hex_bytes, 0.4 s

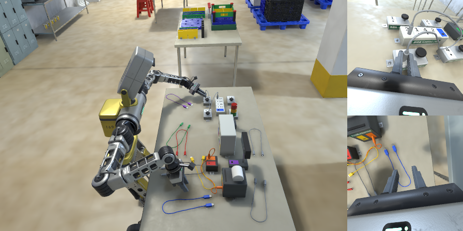R -11 970 750, 33 94 -3, -7 0 -100, 34. L 174 1151 1781, 81 45 -37, -41 0 -91, 13. Base. Camera 1208, -4 60 80, 100 7 0

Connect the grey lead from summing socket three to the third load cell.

800800800800800800B2079A80582E7FC8017F2FFC800800800
